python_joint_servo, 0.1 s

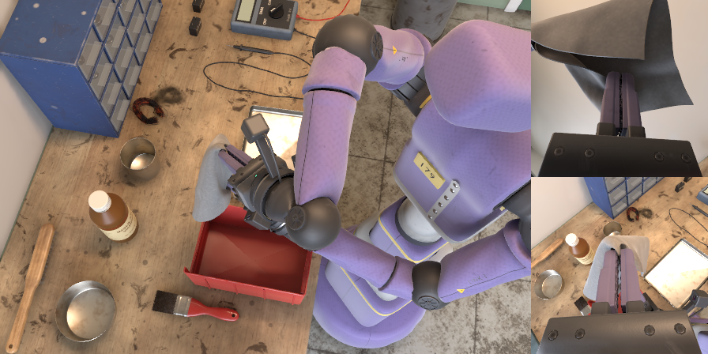R joints 143 5 -133 81 -81 117 125, 375 -170 452, 11 -89 -45, -99 -12 0, 3. L joints 35 -4 -58 83 -141 -22 -101, 376 -183 329, 47 -67 57, 27 -51 -82, 1. Torso joints 509. Camera 501 114 1110, -21 -32 -92, -83 56 -1
right.servo_j([2.497, 0.079, -2.320, 1.410, -1.412, 2.033, 2.175])
right.gripper.move(0.003)
left.servo_j([0.604, -0.071, -1.009, 1.445, -2.469, -0.389, -1.762])
left.gripper.move(0.001)
torso.move(0.509)

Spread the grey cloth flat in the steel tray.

right.servo_j([2.497, 0.078, -2.320, 1.409, -1.413, 2.033, 2.175])
right.gripper.move(0.006)
left.servo_j([0.573, -0.029, -1.018, 1.488, -2.472, -0.402, -1.763])
left.gripper.move(0.000)
